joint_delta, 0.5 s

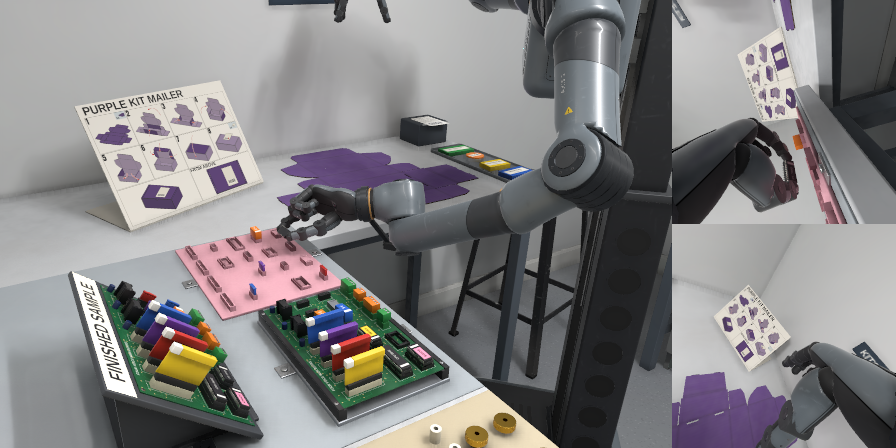R joints 49 74 -17 116 -110 93 -136, 507 -196 1239, 0 0 -100, 100 0 0, 96, tips 17 -13 122, 29 106 123, 6 107 125, -18 107 121. L joints -11 50 -36 99 -77 -41 56, 516 318 902, 69 65 -33, -72 67 -19, 14, tips 16 -25 123, 25 -67 125, 6 -45 64, -14 -42 57. Torso joints 755. Base. Camera 159 1225 1342, 26 -88 -41, -96 -28 0

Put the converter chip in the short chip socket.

R501500500499500500500500 L486473525560667457370486t502490498i499511497m500500500r500501501
